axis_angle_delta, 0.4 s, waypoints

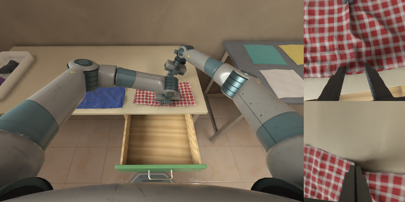R 760 -92 822, 0 37 -93, -1 -93 -37, 2. L 584 -80 819, 28 -1 -96, -1 -100 0, 47. Base. Head 0 55. Camera 130 -1 1501, 57 0 -82, 0 -100 0

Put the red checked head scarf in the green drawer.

right gripper: 0.1
left position: 0.1 0.0 -0.6
base: 0.0 0.0 0.0
head: 0.2 0.0
